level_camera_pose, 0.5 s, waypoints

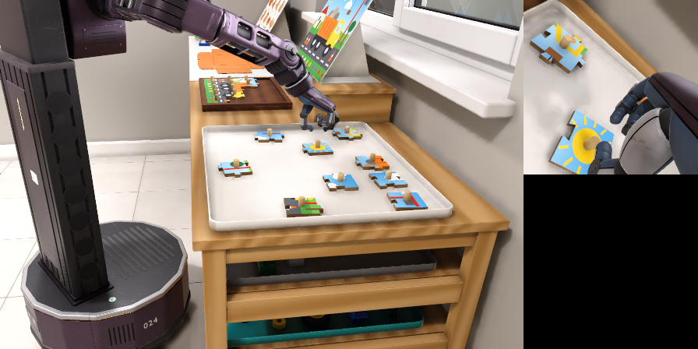R 140 371 1015, 0 100 0, 100 0 6, 12, tips 15 22 91, 15 57 92, 6 37 62, -8 34 55, -18 33 50. Base. Camera 1161, 1 43 90, 100 -2 0
R535593504500600500600500506012t500500500i500500500m500500500r500500500l500500500 B500500500

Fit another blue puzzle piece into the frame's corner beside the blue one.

R536595503500600500600500504012t500499500r500500499
